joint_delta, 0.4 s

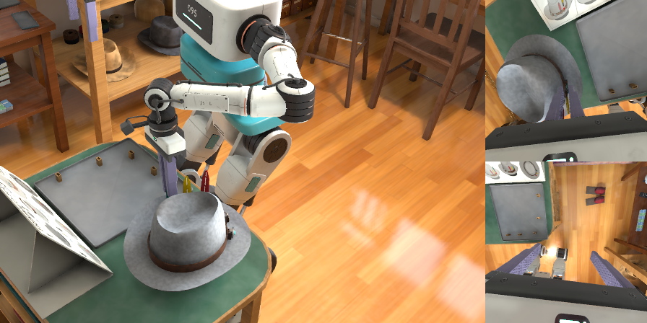R joints 131 33 -103 96 -56 97 -119, 417 -143 356, 0 0 -100, 0 -100 0, 128. L joints 111 66 -111 109 90 -92 40, 425 375 161, 1 17 -99, -3 -98 -17, 13. Torso joints 318. Base. Camera 909 1291 1164, -46 -60 -66, -83 56 7

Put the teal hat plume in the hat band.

L541468555497574439528540 B500500500
